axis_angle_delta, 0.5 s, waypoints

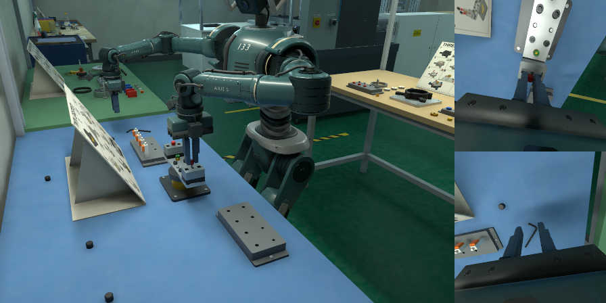R 481 -359 107, 0 1 -100, 1 -100 -1, 30. L 379 262 134, 0 -1 -100, -100 -3 0, 12. Base. Camera 660 1094 556, -38 -82 -42, -91 42 1

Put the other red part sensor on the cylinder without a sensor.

right position: 0.0 0.0 0.0; rotation: -0.56 0.52 -0.64 0.9
left position: -0.4 -0.3 -0.7; rotation: 0.46 -0.46 -0.76 0.6; gripper: 0.0
base: 0.0 0.0 0.0
